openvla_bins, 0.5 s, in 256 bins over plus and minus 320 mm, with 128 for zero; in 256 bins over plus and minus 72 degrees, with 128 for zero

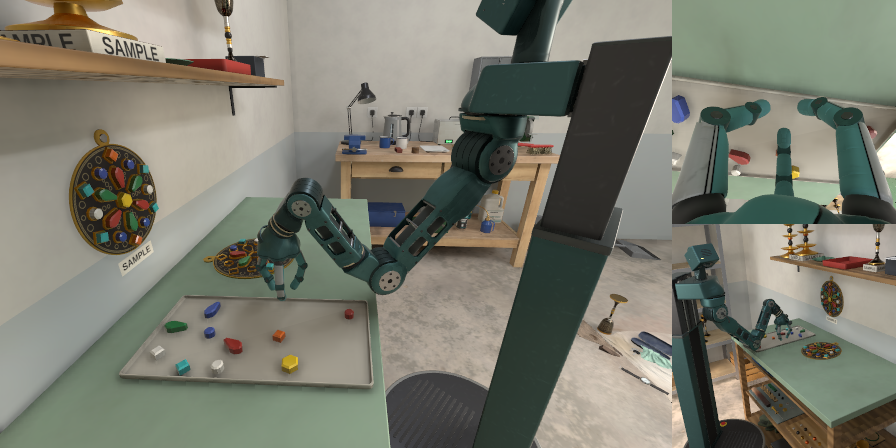R -125 150 717, 0 92 40, 91 16 -38, 38, tips 0 -27 152, 24 14 153, -23 13 152. Base. Camera 478, 0 -92 -40

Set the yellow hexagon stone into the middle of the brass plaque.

139 149 79 128 92 112 65 128 128 128 128 128 128 128 128 128 128 128 128
